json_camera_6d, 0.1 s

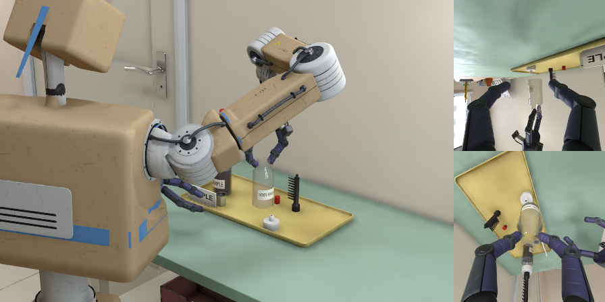R 88 23 1820, -9 85 52, -89 17 -43, 26, tips 0 -20 145, 0 22 146. L -70 120 1831, 88 43 19, -3 -35 94, 67, tips 0 42 146, 0 -41 147. Base. Camera 838, 0 -94 -35
{"right": {"position": [0.088, 0.023, 1.820], "rotation": [0.450, 0.502, -0.739, -0.888, 0.168, -0.427], "gripper": 0.026, "thumb": [0.000, -0.020, 0.145], "index": [0.000, 0.022, 0.146]}, "left": {"position": [-0.070, 0.120, 1.831], "rotation": [-0.471, 0.831, 0.296, -0.029, -0.349, 0.937], "gripper": 0.067, "thumb": [0.000, 0.042, 0.146], "index": [0.000, -0.041, 0.147]}, "base": [0.000, 0.000, 0.000]}

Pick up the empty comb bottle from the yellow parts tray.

{"right": {"position": [0.032, 0.037, 1.809], "rotation": [0.536, 0.484, -0.692, -0.836, 0.188, -0.516], "gripper": 0.011, "thumb": [0.000, -0.005, 0.139], "index": [0.000, 0.000, 0.137]}, "left": {"position": [-0.069, 0.120, 1.830], "rotation": [-0.471, 0.831, 0.296, -0.029, -0.350, 0.936], "gripper": 0.066, "thumb": [0.000, 0.042, 0.146], "index": [0.000, -0.041, 0.147]}, "base": [0.000, 0.000, 0.000]}
